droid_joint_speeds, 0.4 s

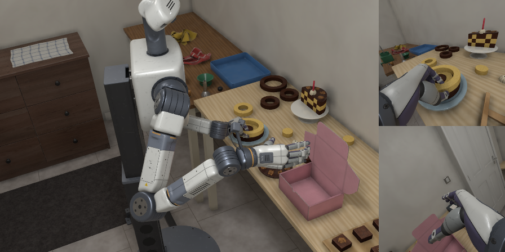R joints -28 29 53 138 -106 46 -125, 413 -391 413, 70 66 -28, 71 -67 20, 96, tips 15 -12 123, 21 106 124, 4 106 125, -13 107 122, -28 104 102. L joints -10 9 -42 108 -61 -91 122, 408 153 51, 57 8 -82, -25 -93 -26, 7, tips 16 -31 124, 15 -62 125, 6 -45 63, -11 -43 56, -22 -42 51. Torso joints 847. Base. Camera 37 -1410 1271, 6 81 -59, 99 -13 -9

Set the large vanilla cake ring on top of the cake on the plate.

[0.00, 0.00, 0.00, 0.00, 0.01, 0.00, 0.00, 0.00, 0.000, 0.000, 0.000, 0.000, 0.000, 0.000, 0.000, 0.000, 0.000, 0.000, 0.000, 0.000, 0.000, 0.000, 0.000, 0.00, 0.00, 0.01, 0.13, -0.01, -0.06, -0.12, 0.88, 0.000, 0.032, 0.008, -0.003, -0.035, 0.008, 0.000, 0.000, 0.000, 0.000, 0.000, 0.000, 0.000, 0.000, 0.000, 0.000, 0.000, 0.000, 0.000]
